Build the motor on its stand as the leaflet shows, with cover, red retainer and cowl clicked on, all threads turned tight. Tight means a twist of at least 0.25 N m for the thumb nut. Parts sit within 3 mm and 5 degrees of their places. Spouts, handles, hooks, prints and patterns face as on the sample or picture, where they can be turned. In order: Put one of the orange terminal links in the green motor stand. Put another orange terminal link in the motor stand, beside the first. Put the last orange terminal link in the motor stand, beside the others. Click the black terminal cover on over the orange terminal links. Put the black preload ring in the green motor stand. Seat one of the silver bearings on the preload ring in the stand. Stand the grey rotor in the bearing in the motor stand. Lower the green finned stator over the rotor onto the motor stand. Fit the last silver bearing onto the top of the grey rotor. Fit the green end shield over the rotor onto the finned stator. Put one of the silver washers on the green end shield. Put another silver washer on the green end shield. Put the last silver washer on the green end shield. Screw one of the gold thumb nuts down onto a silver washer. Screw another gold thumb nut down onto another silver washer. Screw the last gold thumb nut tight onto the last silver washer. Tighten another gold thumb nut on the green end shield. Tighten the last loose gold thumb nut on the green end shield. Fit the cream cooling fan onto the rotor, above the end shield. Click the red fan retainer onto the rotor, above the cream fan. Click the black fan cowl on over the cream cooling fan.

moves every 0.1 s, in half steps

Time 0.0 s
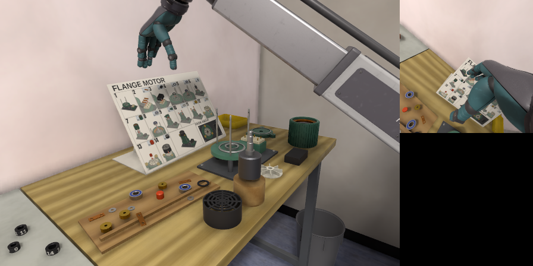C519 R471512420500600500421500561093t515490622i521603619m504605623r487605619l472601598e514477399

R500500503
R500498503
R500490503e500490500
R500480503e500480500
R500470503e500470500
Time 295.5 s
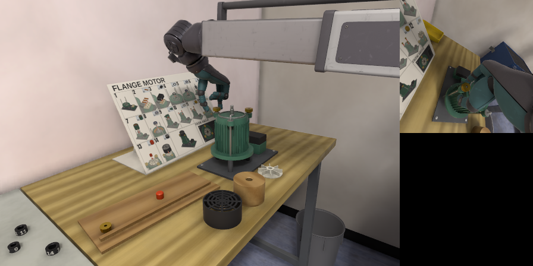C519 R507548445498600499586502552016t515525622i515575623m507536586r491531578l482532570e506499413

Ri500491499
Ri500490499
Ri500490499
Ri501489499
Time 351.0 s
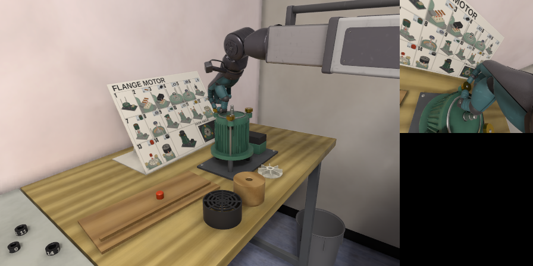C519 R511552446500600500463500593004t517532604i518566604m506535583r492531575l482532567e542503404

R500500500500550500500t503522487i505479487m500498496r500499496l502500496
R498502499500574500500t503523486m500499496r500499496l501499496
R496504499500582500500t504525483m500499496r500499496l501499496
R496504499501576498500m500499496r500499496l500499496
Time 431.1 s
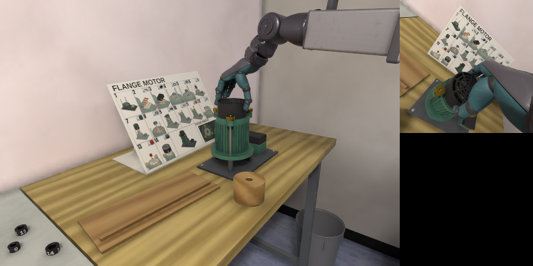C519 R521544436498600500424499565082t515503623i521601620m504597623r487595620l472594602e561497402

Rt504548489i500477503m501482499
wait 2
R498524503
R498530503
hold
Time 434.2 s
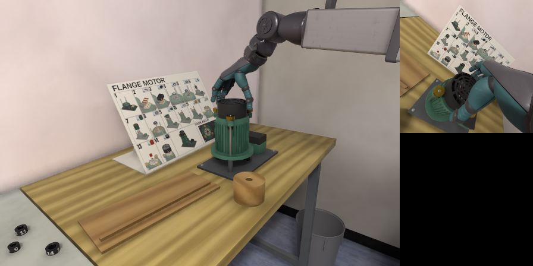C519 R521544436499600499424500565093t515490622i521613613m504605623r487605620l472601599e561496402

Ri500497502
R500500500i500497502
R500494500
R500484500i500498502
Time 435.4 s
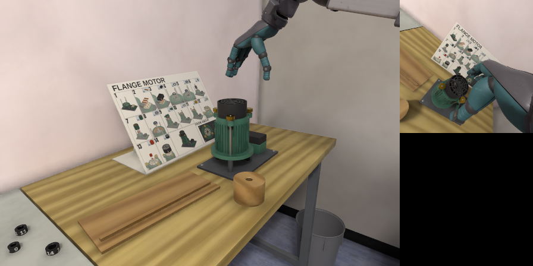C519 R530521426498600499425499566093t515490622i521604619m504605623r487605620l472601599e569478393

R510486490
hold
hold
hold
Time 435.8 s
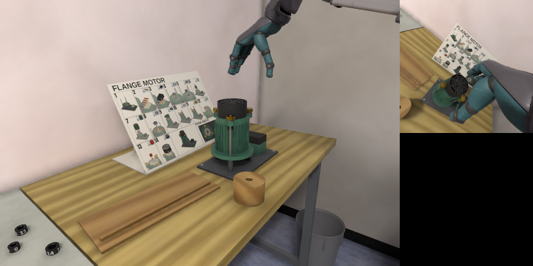C519 R531520425499600499424500566093t515490622i521604619m504605623r487605620l472601599e571477392

hold
hold
hold
hold
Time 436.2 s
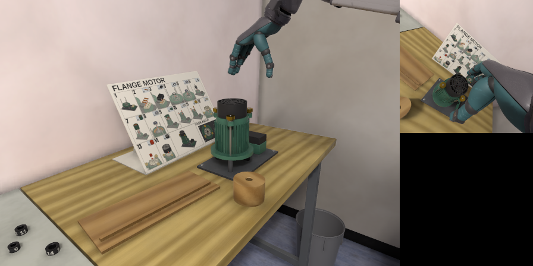C519 R531520425499600499424500565093t515490622i521604619m504605623r487605620l472601599e570477392

hold
hold
hold
hold
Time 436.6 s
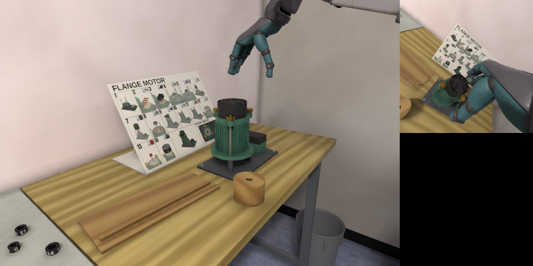C519 R531520425499600499424500565093t515490622i521604619m504605623r487605620l472601599e570477392

done
